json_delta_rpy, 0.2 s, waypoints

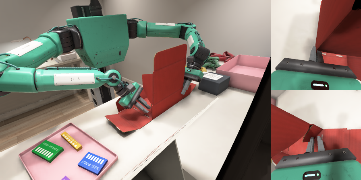R 565 -111 815, 45 47 -76, 21 -88 -42, 13. L 613 99 830, -3 -60 -80, -100 3 1, 3. Base. Camera 940 -463 1184, -69 55 -46, 66 75 -9

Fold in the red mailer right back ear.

{"right": {"position": {"x": -20.9, "y": -38.2, "z": 13.5}, "rotation": {"roll": -3.7, "pitch": 10.2, "yaw": -2.2}}, "left": {"position": {"x": -0.8, "y": -0.9, "z": -2.1}, "rotation": {"roll": 0.0, "pitch": -0.2, "yaw": -0.3}, "grip": 0.00}}
